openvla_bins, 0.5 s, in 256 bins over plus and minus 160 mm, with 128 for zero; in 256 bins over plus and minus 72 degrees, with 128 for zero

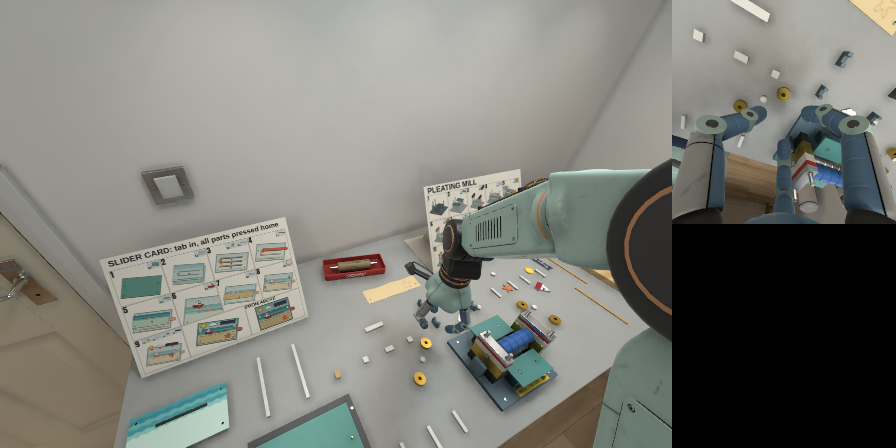R 239 228 607, 0 80 60, 94 -20 26, 46, tips 0 -31 147, 27 15 146, -27 16 147. Base. Camera 668, 0 -80 -60

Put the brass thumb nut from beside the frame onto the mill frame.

127 174 165 128 128 128 83 128 128 128 128 128 128 128 128 128 128 128 128
